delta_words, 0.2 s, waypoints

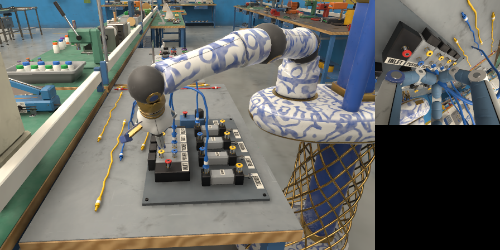R -83 364 676, 0 77 63, -24 -62 75, 8, tips 0 -11 129, 11 4 132, -12 5 132. Base. Camera 1309, 0 45 89, 100 1 0

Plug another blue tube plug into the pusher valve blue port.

R right 24 down 7 away 17 tipaway 10 ccw 2 tipleft 10 close 8t500500501i493499495m507498496 B500500500
